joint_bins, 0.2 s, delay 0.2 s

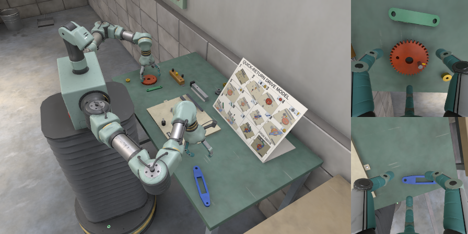R joints 83 75 -73 129 -144 116 -39, 422 -393 134, 30 -15 -94, -60 -79 -7, 75, tips 0 -46 147, 39 23 146, -39 22 146. L joints 79 70 -86 117 -129 104 -125, 405 364 36, 0 0 -100, -77 -64 0, 122, tips 0 69 146, 60 -34 147, -60 -34 147. Torso joints 370. Base. Camera 55 -1043 1057, 25 67 -70, 93 -36 -1

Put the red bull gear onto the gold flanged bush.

128 128 128 128 128 128 128 135 128 128 128 128 128 128 128 128 128 119 127 127 127 125 118 133 221 128 128 128 128 128 128 128 128 128 128 128 128 128
